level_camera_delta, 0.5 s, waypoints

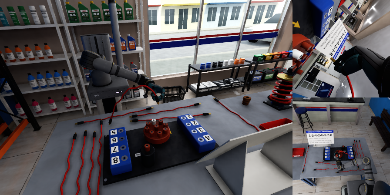R 37 337 597, -17 13 -98, 97 -17 -19, 10, tips 14 27 104, 19 50 105, 4 49 105. Base. Camera 531, -2 48 88, 100 5 0

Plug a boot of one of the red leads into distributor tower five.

R507546395503518518490t500522491i498485494m500493497
